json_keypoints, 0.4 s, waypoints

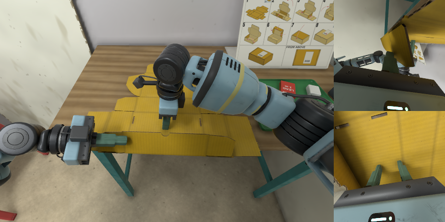R 520 3 836, 0 8 -100, 100 -2 0, 44. L 418 117 881, 14 -95 -30, 98 10 14, 0. Base. Head 0 50. Camera 208 0 1250, 64 0 -77, 0 -100 0
{"right": {"points": [520.3, -5.8, 955.4, 488.4, 3.8, 835.7, 552.6, 2.7, 835.7]}, "left": {"points": [400.9, 230.6, 916.1, 427.4, 118.2, 882.0, 407.8, 116.2, 879.2]}, "base": [0.0, 0.0, 0.000], "head": [-0.001, 0.873]}

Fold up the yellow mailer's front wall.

{"right": {"points": [520.5, -6.0, 949.8, 488.4, 3.8, 830.2, 552.6, 2.7, 830.1]}, "left": {"points": [406.6, 231.6, 911.2, 432.6, 119.1, 876.9, 412.9, 117.2, 874.2]}, "head": [-0.002, 0.873]}
